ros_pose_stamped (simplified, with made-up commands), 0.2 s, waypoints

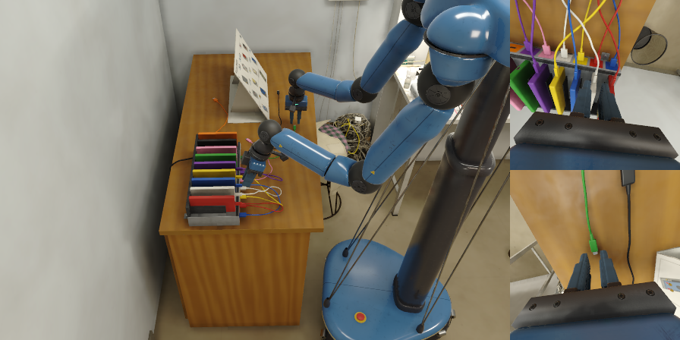R 444 -480 784, 0 -7 -100, 99 10 -1, 20. L 561 55 904, 34 6 -94, -18 98 0, 18. Base. Camera 342 1067 1915, 13 -72 -68, -99 -17 -1
right_pose: {position: {x: 0.4444, y: -0.4801, z: 0.7840}, orientation: {x: 0.670, y: 0.742, z: -0.024, w: 0.023}}
right_gripper: {position: 0.0203}
left_pose: {position: {x: 0.5608, y: 0.0549, z: 0.9037}, orientation: {x: -0.089, y: 0.981, z: 0.014, w: 0.174}}
left_gripper: {position: 0.0178}
base: {forward: 0.0000, left: 0.0000, turn_left: 0.000}

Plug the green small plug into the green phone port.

right_pose: {position: {x: 0.4446, y: -0.4796, z: 0.7698}, orientation: {x: 0.670, y: 0.742, z: -0.024, w: 0.025}}
left_pose: {position: {x: 0.5606, y: 0.0552, z: 0.9038}, orientation: {x: -0.089, y: 0.981, z: 0.014, w: 0.174}}
base: {forward: 0.0001, left: 0.0000, turn_left: 0.000}
